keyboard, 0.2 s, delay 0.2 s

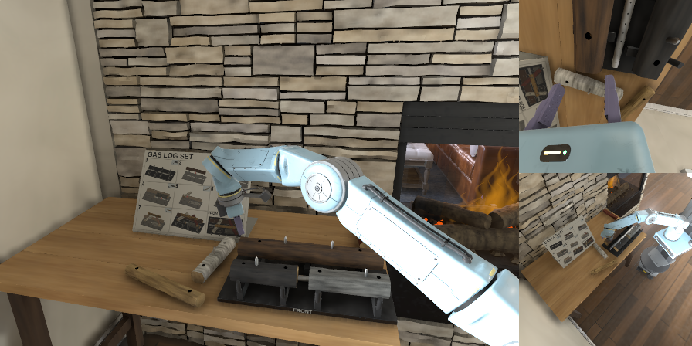R -60 468 861, 21 98 4, 18 0 -98, 64. Base. Camera 615, -1 33 94, 100 2 0

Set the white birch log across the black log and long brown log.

> a11 f3 w5 q8 l1
